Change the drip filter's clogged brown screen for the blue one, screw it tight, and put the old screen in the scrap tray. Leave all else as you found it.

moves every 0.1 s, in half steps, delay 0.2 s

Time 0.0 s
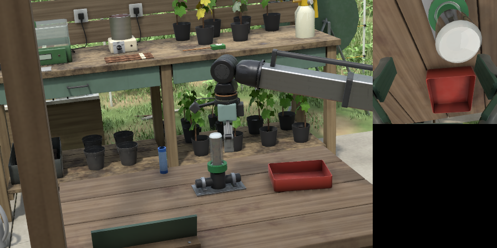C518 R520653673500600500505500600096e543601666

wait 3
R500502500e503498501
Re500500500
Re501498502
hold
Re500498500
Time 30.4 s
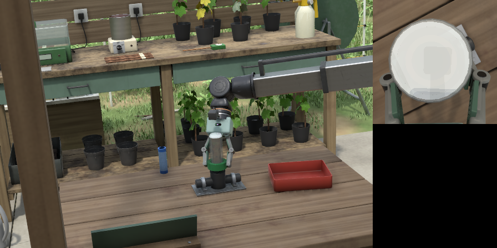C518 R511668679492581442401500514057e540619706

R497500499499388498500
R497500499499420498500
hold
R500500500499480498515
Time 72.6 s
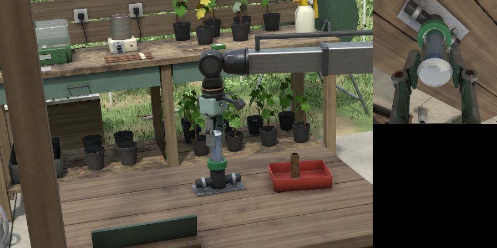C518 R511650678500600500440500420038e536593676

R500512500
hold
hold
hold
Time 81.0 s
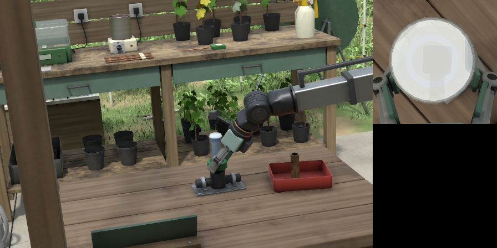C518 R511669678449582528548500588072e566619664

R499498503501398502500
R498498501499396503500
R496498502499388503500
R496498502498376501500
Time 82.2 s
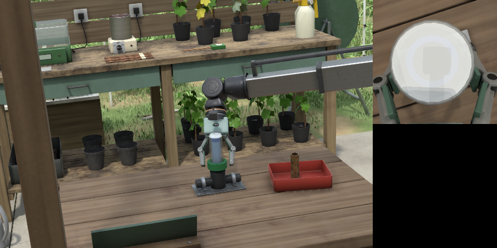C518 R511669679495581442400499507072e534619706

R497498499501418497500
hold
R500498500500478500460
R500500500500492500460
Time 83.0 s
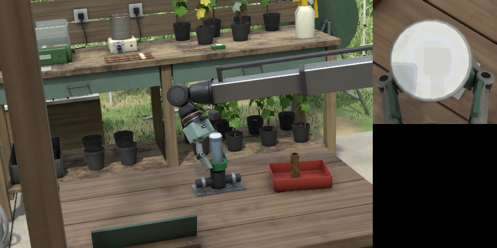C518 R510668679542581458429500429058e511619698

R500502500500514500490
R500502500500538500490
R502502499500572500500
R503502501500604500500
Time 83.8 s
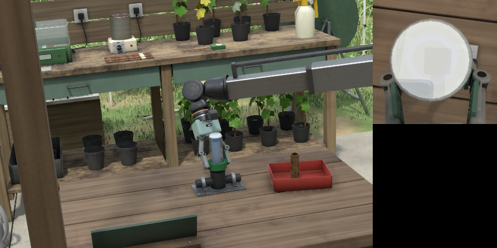C518 R511668679516581443404500473057e526619706

R504502498500642500500
R503502496500640500500
R503502496500634500500
R501502497500622500500
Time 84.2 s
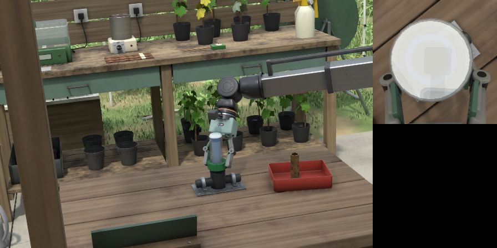C518 R511668679471581449414500550057e552619702

R501502497500610500500
R501502497501604502500
R500502496501600502500
R500502496501598502500
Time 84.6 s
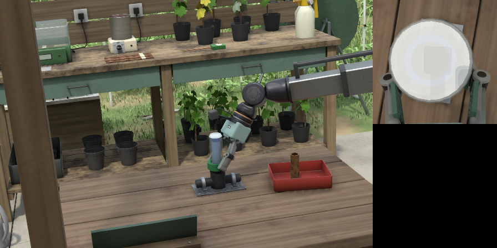C518 R511668679445581481468500595057e567619685

R500502496501600502500
R498502496501602502500
R498502496500606500500
R498502496500618500500
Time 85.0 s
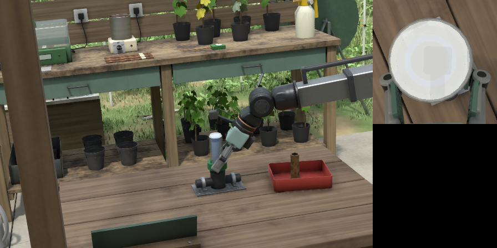C518 R511669678443581514524500597057e568619669

R496502497500630500500
R496502497500638500500
R497502499502642499500
R497502499502642499500
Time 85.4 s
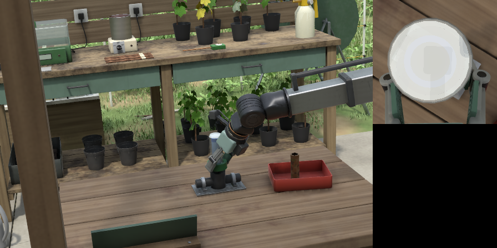C518 R511669678463581545577500564057e557619654

R497502499502644499500
R497502499502644499500
R496502500502640499500
R498502501502622499500
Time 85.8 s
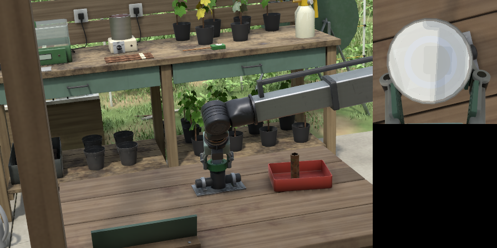C518 R511669678506581558599500489057e532619647

R498502501502598499500
R498502501502564499500
R500502500502534499515
hold
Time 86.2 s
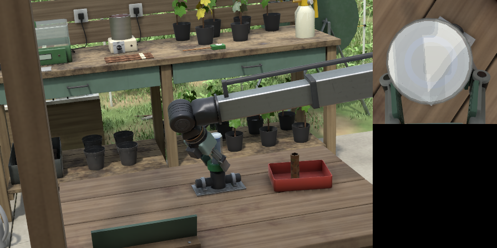C518 R510669678542581540568500427057e511620656

hold
hold
hold
hold
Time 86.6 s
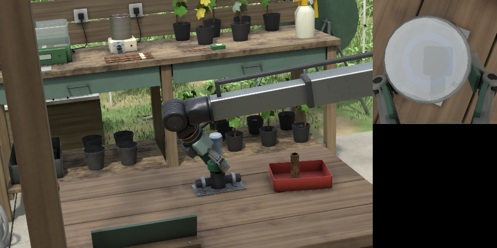C518 R510669678548581534557500418072e508620659

R500500500500474500500
R500500500500446500500
R501500497500410500500
R504500498500384500500
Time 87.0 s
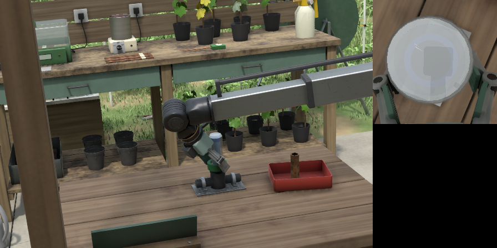C518 R510669678546581537562500422072e508620658

R504500498500368500500
R504498500500360500500
R503498501502356499500
R504498500502356499500
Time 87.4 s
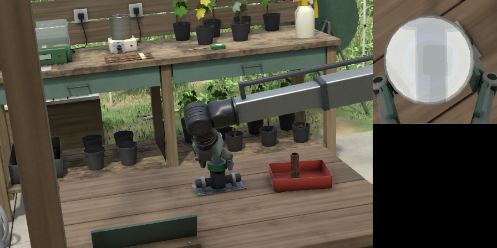C518 R511669678515581556596500474072e523620648

R504498498501356502500
R503498501501358502500
R503498501499368503500
R502498504499380503500
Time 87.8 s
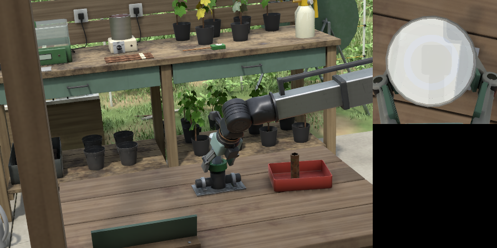C518 R511669678476581553590499543072e549620650

R501498502499390503500
R500498504499396503500
R500498504499398503500
R500498504499400503500
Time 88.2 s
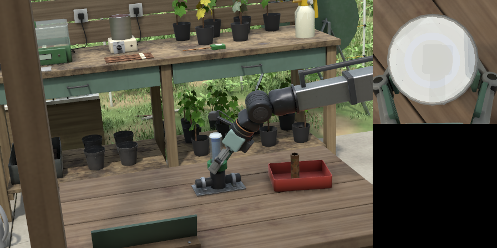C518 R511669678447582524541500591072e566619664

R499498503501398502500
R498498501501398502500
R496498502499388503500
R496498502498376501500
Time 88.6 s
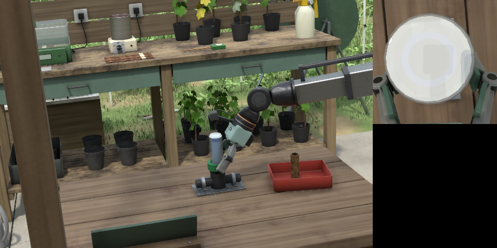C518 R512669679444582488479500598072e569619680

R496498502498364501500
R496498502498358501500
R496498500498356501500
R496496502498356501500
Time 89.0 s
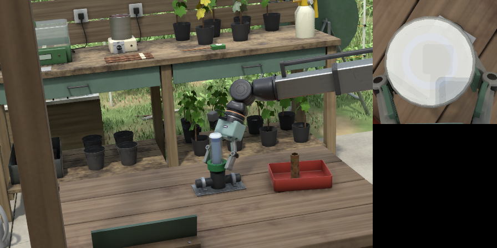C518 R511669679460582458428500569072e558619697

R497498499497356499500
R497498499499356498500
R497500499499368498500
R497498499499388498500
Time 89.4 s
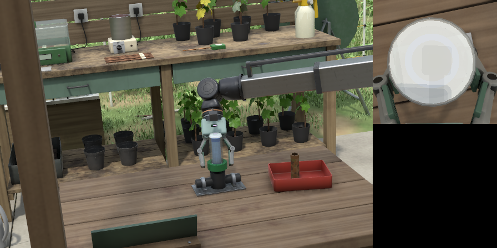C518 R511669679507581442401499486072e534620706

R497498499501422497500
R499498498501456497460
R500500500502480499460
R500500500500494500460
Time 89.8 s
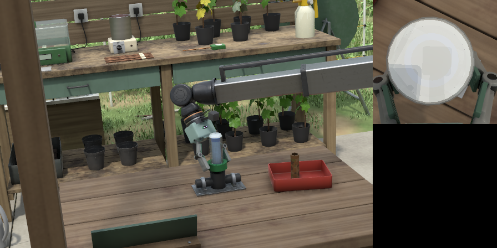C518 R510669679537581455423499436072e513620700

R500500500500498500460
R500500500500500500460
R500500500500500500490
R500500500500500500490
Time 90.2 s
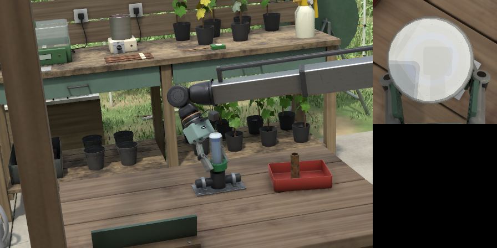C518 R510669679541581458429500430057e511620698

R500500500500516500490
R500500500500542500500
R502502499500576500500
R503502501500606500500
R503502501500626500500
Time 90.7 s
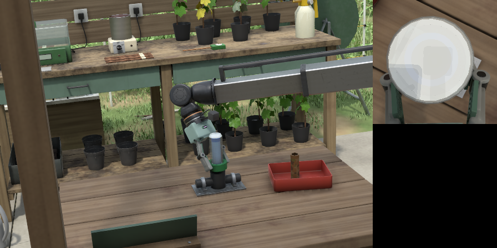C518 R510669679536581453420500439057e513620700

R504502500500636500500
R504502498500640500500
R504502498500642500500
R503502496500642500500
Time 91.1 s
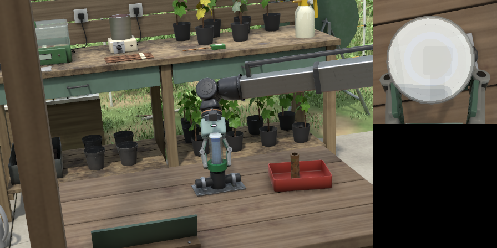C518 R511669679497581441400500505057e533620706

R503502496500640500500
R503502496500632500500
R501502497500620500500
R501502497500608500500
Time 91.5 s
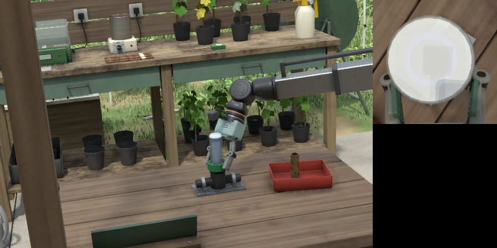C518 R511669679460581457427500568057e558619698

R500502496500602500500
R500502496500598500500
R500502496500596500500
R498502496500596500500
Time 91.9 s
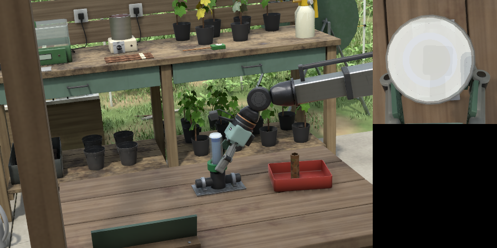C518 R512669679442581495491500600057e569619681

R498502496500600500500
R498502496500604500500
R498502496500616500500
R496502497500628500500
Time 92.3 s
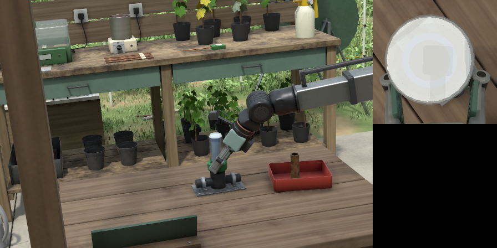C518 R511669678448581526545500589057e567619665

R496502497500638500500
R497502499500642500500
R496502500500642500500
R496502500502642499500
